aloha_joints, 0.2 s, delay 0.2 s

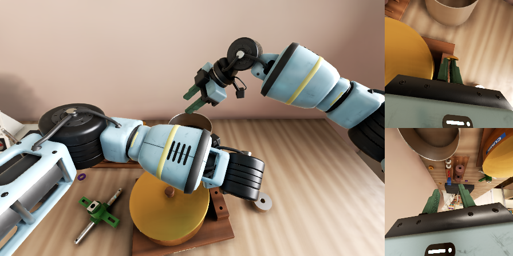R joints 106 23 -76 79 -79 64 -50, 589 11 256, 12 65 -75, -96 -12 -26, 46. L joints 104 -2 -100 103 53 -97 118, 431 -69 110, 53 10 -84, 20 -98 0, 6. Torso joints 455. Base. Head 0 44. Camera 166 0 555, 72 0 -69, 0 -100 0
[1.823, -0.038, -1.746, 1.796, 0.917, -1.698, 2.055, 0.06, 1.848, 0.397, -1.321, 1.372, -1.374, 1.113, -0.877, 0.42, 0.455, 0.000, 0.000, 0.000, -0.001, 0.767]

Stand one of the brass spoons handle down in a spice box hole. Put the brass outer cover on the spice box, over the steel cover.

[1.800, -0.044, -1.770, 1.780, 0.894, -1.687, 2.056, 0.00, 1.848, 0.397, -1.321, 1.373, -1.374, 1.112, -0.876, 0.42, 0.455, 0.000, 0.000, 0.000, 0.000, 0.767]
